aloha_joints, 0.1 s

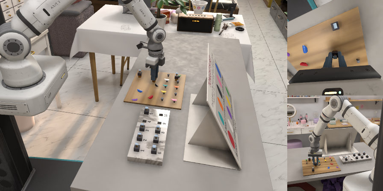R joints -27 50 95 0 35 50, 571 265 39, 0 1 -100, 39 92 1, 18. Torso joints 543. Base. Camera 606 -848 699, -6 82 -57, 100 9 1
[-0.477, 0.868, 1.657, 0.008, 0.612, 0.867, 0.16, 0.543, 0.000, 0.000, 0.000]

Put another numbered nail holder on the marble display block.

[-0.479, 0.859, 1.659, 0.008, 0.619, 0.869, 0.12, 0.543, 0.000, 0.000, 0.000]
